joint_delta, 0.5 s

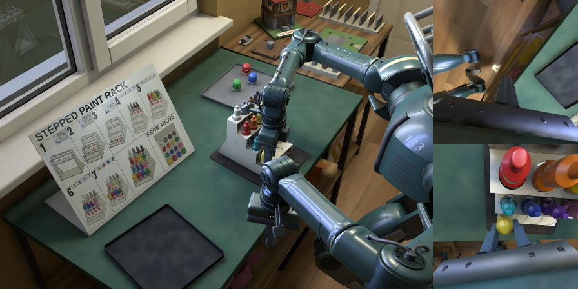R joints 90 48 -88 118 91 -91 94, 395 -168 832, 0 1 -100, -40 -92 -1, 30. L joints 113 42 -107 109 -74 84 -43, 429 163 883, 0 0 -100, 96 -27 0, 0. Torso joints 253. Base. Camera 564 838 1766, -1 -75 -66, -100 2 0

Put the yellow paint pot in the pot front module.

R489503494493486508489470 B500500500
